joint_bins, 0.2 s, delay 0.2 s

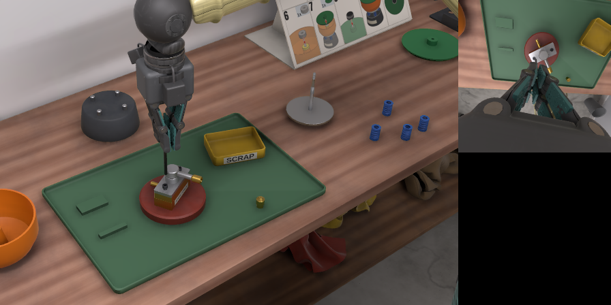R joints 114 15 77 93 -67 -84 -82, 706 124 190, 0 0 -100, -40 -91 0, 4. Torso joints 571. Camera -2 807 957, 50 -59 -63, -75 -66 3

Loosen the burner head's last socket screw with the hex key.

136 127 117 126 137 135 206 0 127
